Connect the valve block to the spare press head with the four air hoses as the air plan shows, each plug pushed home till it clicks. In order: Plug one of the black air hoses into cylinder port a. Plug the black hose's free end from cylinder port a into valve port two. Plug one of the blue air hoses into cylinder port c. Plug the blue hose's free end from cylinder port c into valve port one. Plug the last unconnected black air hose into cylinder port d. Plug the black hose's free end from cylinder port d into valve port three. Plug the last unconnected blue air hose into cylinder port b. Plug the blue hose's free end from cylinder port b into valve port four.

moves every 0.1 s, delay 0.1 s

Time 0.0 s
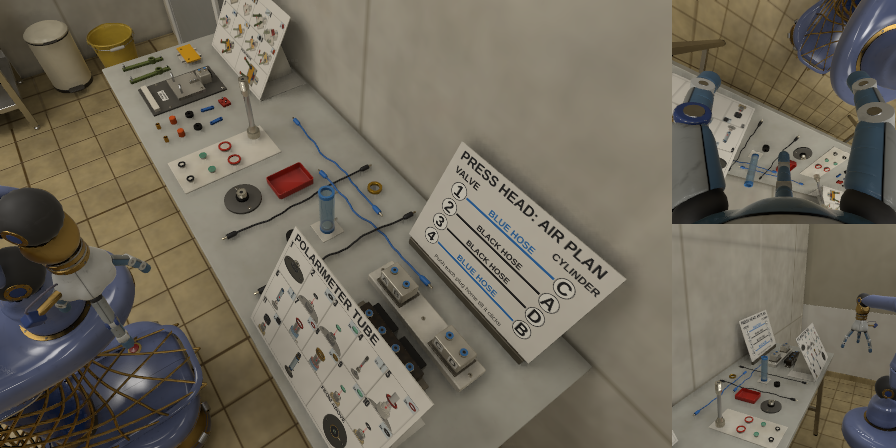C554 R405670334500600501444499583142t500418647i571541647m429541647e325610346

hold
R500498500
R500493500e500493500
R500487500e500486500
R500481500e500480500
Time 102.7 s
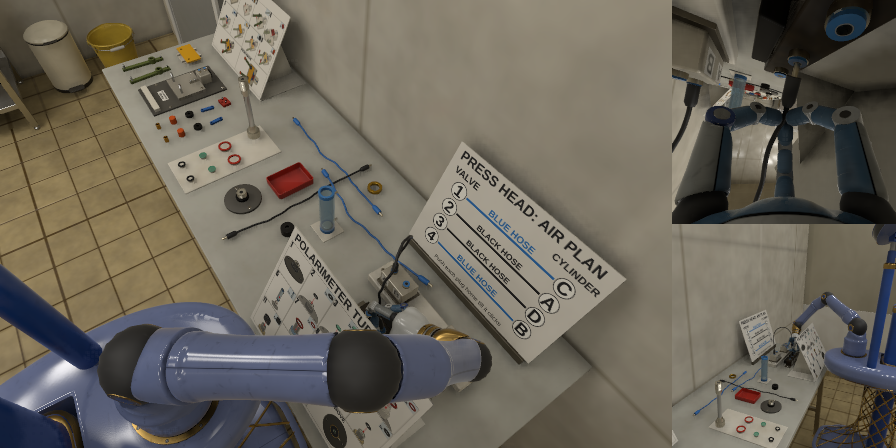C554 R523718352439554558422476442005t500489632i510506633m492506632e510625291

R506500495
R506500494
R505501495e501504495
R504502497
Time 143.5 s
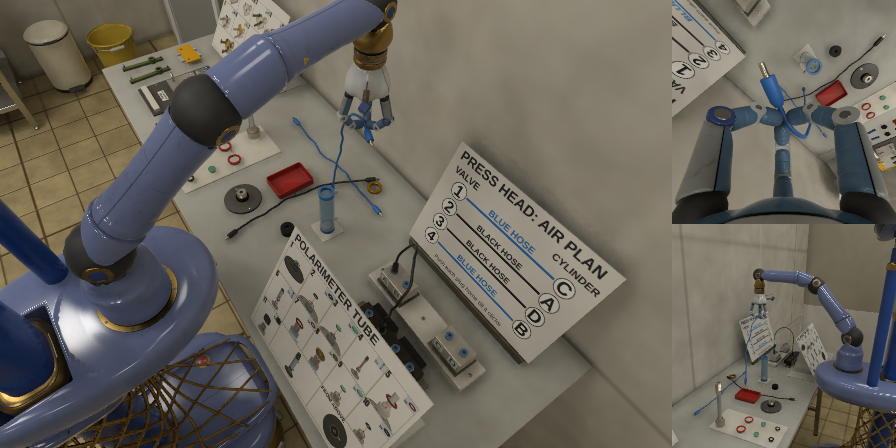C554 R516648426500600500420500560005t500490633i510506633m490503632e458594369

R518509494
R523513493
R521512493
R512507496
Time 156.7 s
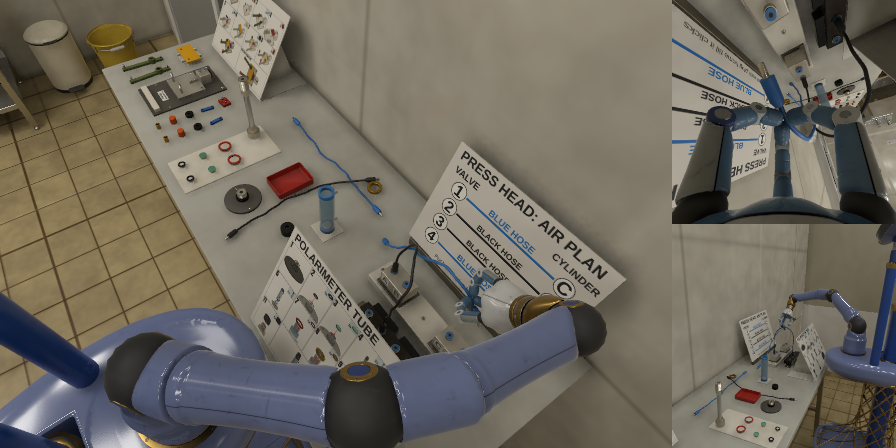C554 R566688346470573561418447523005t500490632i510506633m490503632e511624277

R491531502520501509500
R494525503511501505500
R498521501504500502500
R500512500
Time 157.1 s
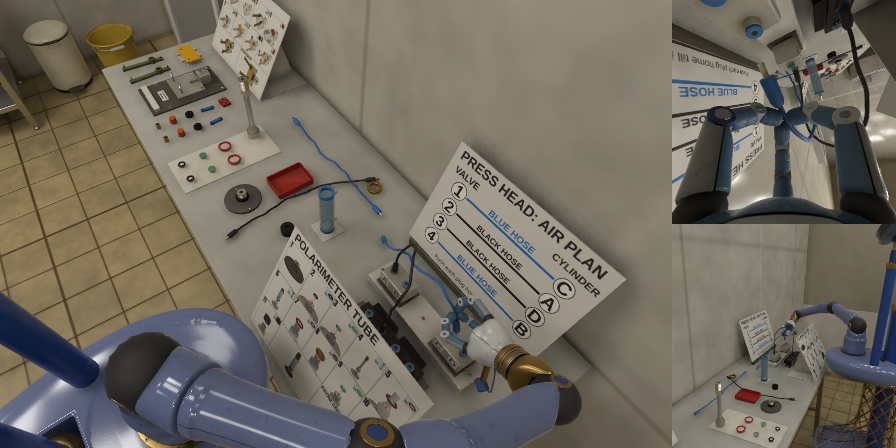C554 R562702346461547579427432505005t500490632i510506633m491503632e514645270

hold
hold
hold
hold
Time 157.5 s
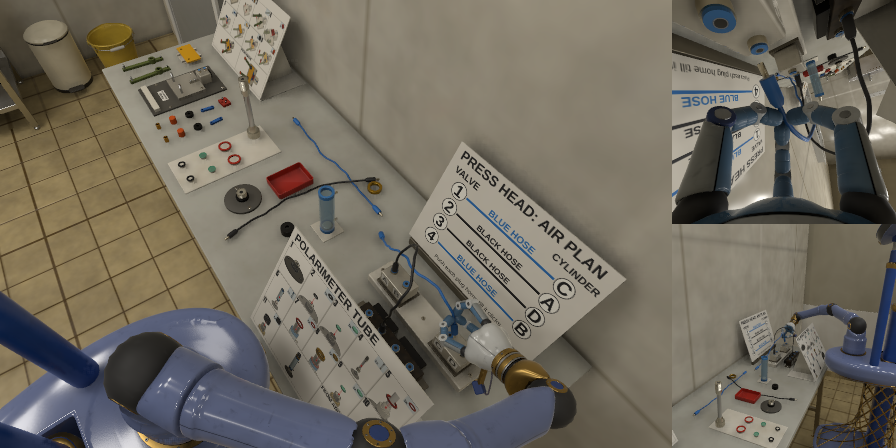C554 R562705346461547579427432504005t500490632i510506633m491503632e514647270

hold
hold
hold
hold
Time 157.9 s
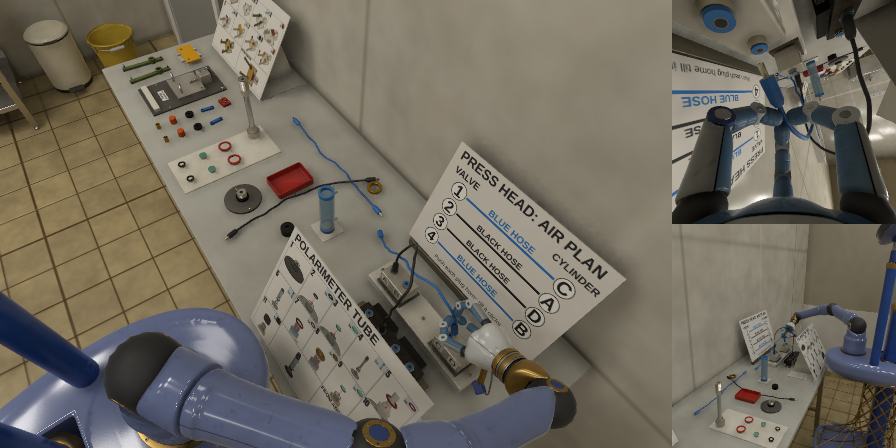C554 R562705346461547579427432504005t500490632i510506633m491503632e514647270

R499502501
R498504502
R497505503
R497505503
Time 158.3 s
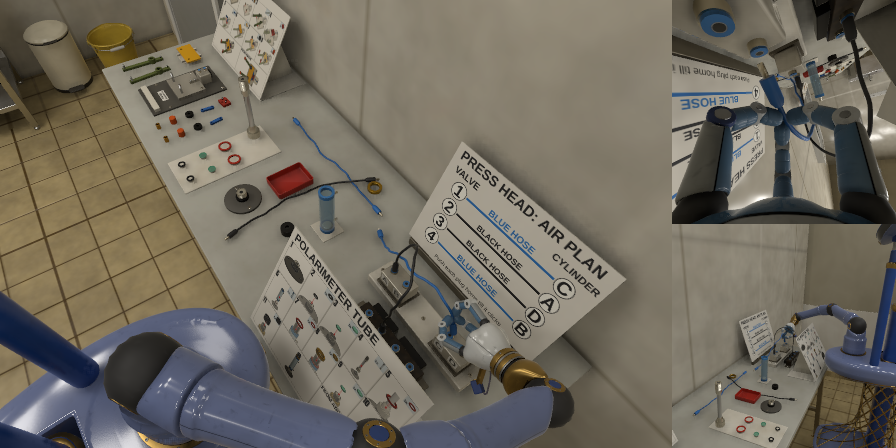C554 R561706347461547579427432504005t500490632i510506633m491503632e514648270

R498503502
hold
hold
hold
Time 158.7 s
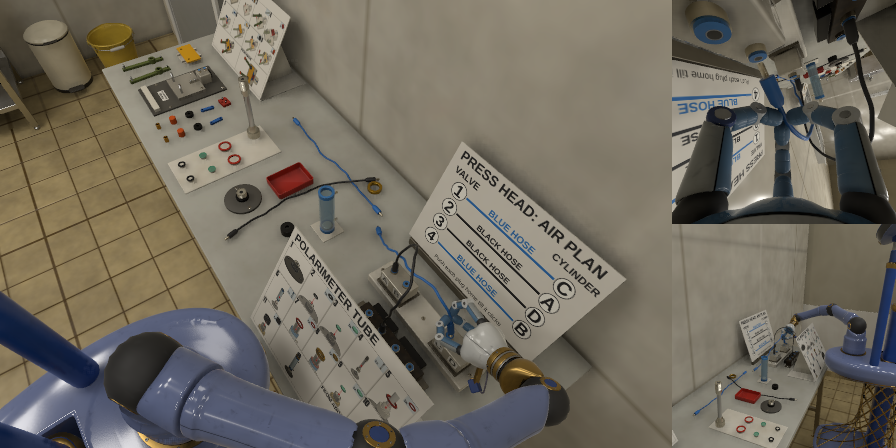C554 R561707348461547579427432504005t500490632i510506633m491503632e514648270

hold
R500501502
R499503503
R499504504
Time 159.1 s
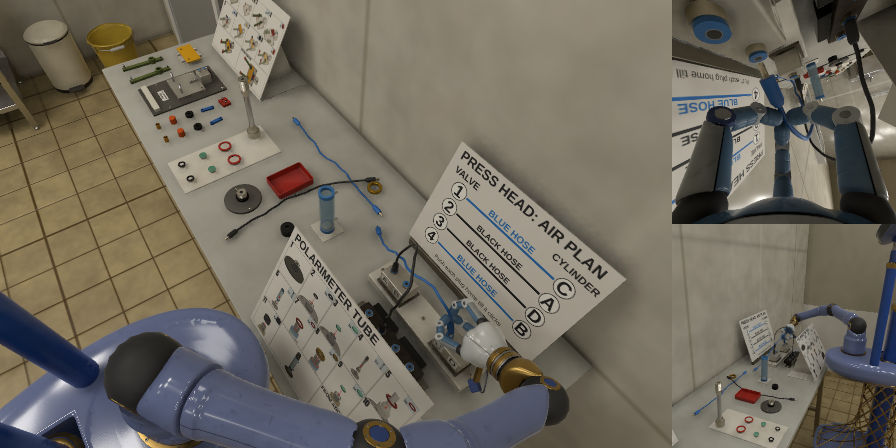C554 R561707348461547579427432504005t500490632i510506633m491503632e514648270

R499503503
R499503503
R499502503
R499502503
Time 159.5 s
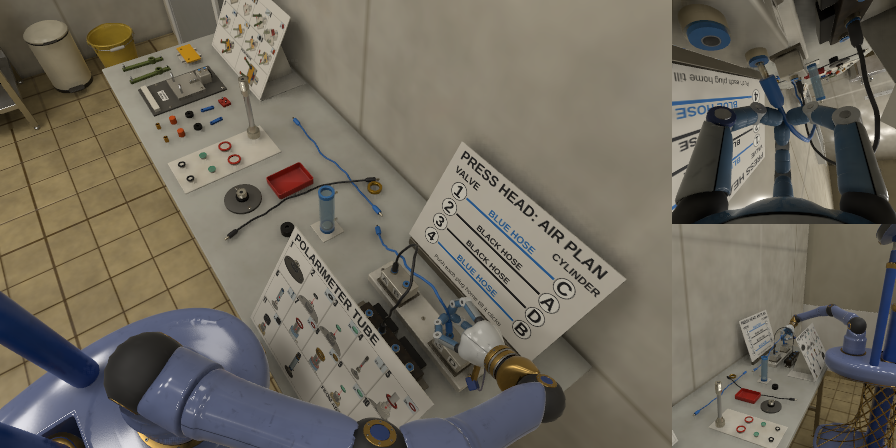C554 R560709349461547579427432504005t500490632i510506633m491503632e515649271

R500501503
R500501500
R501500498
R502499495
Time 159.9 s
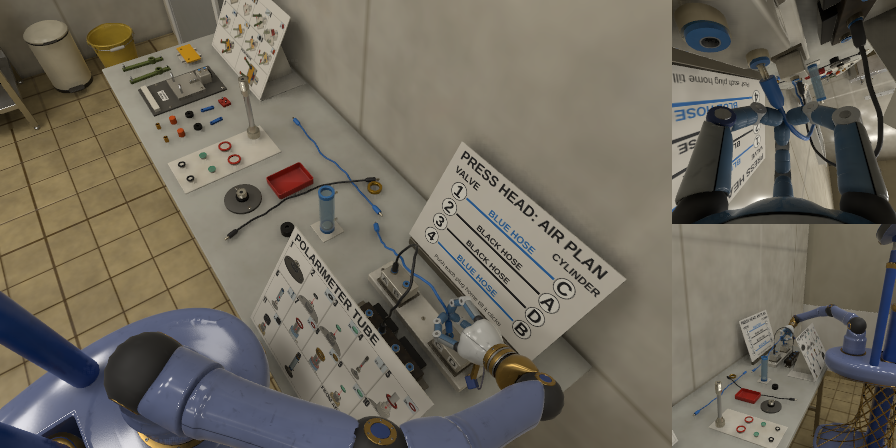C554 R560710350461547579427432504005t500490632i510506633m490503632e515649271

R502499493
R503499491
R504500491
R503502494t500502499
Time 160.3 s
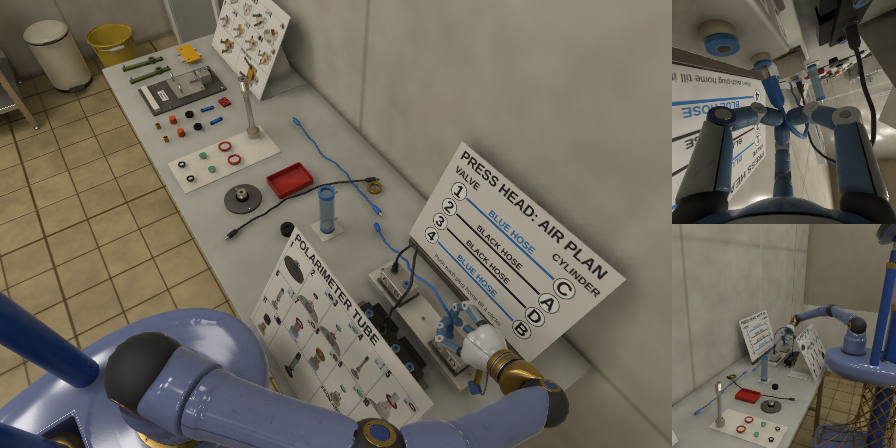C554 R561709347461547579427432504005t500490632i510506633m491503632e515649271

R502504498
R501505499
R500506500
hold
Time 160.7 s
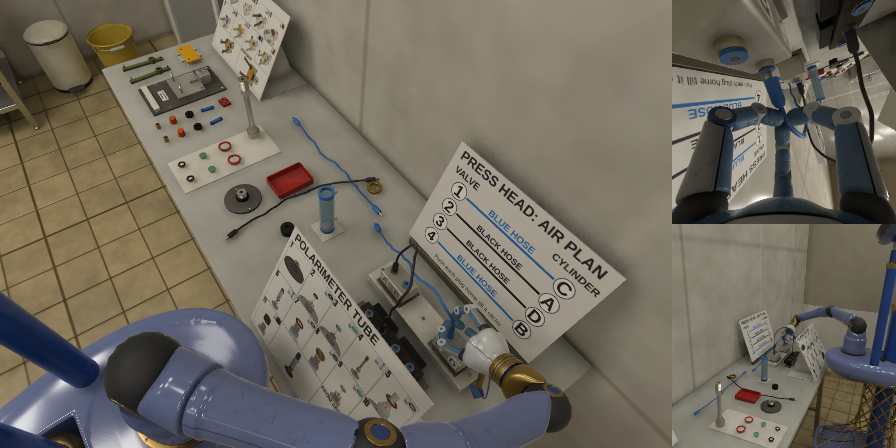C554 R562710346461547579427432504005t500491632i510507633m490504632e515651271

Ri496496498m503500499
hold
hold
hold
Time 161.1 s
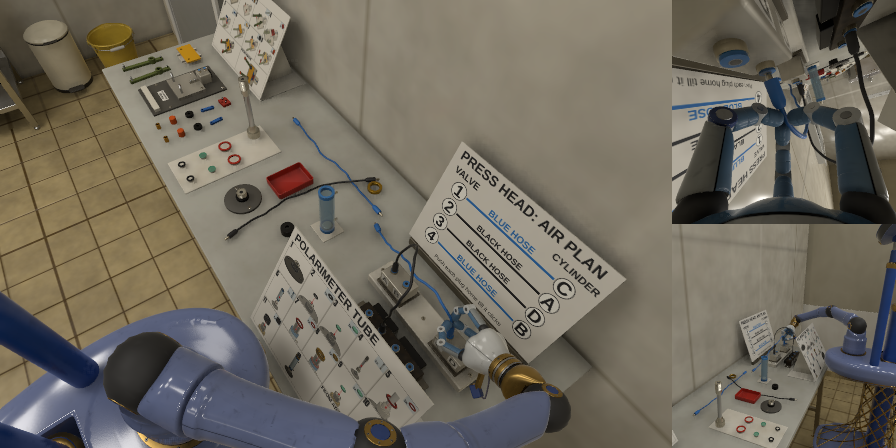C554 R562710346461547579427432504005t500491632i510507633m490504632e515651271

Rt500499500i497497498m502501499
Rt500493500i503500499m496504500
Rt500487501i509504499m491507500
Rt500485501i511504499m489508500
Ri510504500m490506500
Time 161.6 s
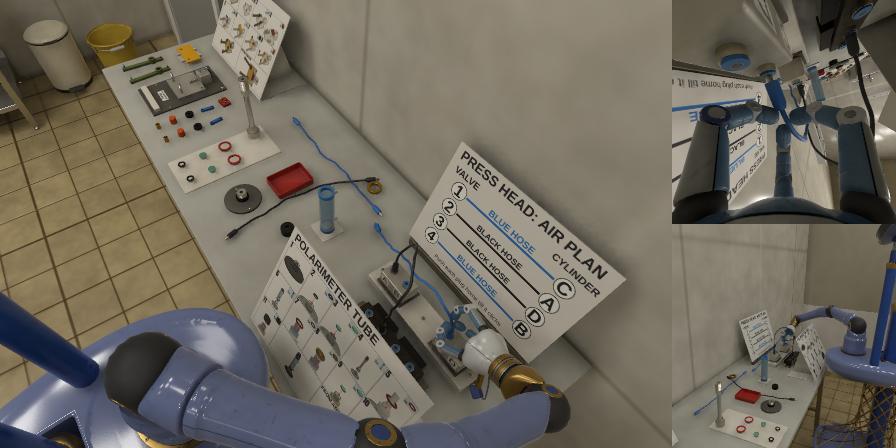C554 R562711346461547579427432505018t500482633i514509632m485508632e515651271

Rm495503500
Ri502501500
hold
R500499499493500497500
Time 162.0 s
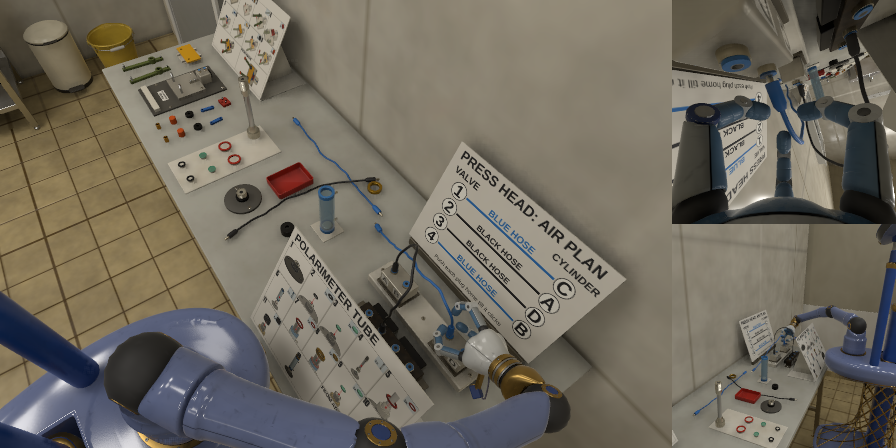C554 R562711346461547579427432504034t500475633i521512632m479512632e515651271

R500498499481501492500
R500498500473501488500
R500498500469500486500
R500498499468500486500
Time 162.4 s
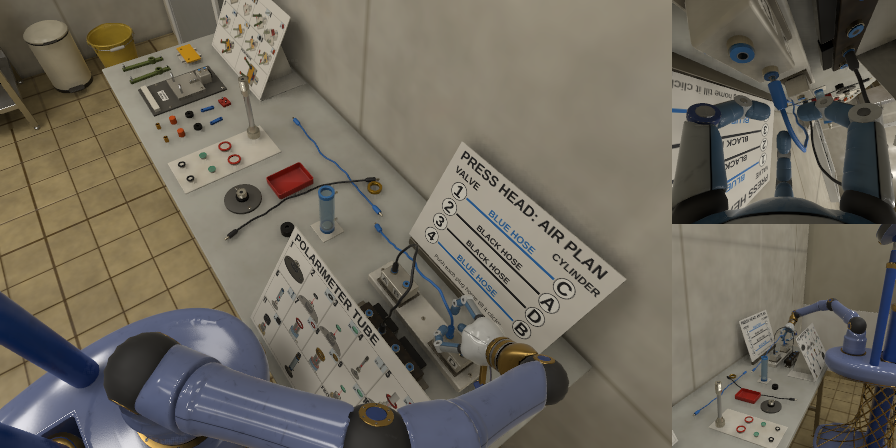C554 R562711345469572563419446523033t500475633i521512632m479512632e514638273

R499498500469501486500
R499499500469501486500
R500500500469500486500
R500502501473500488500
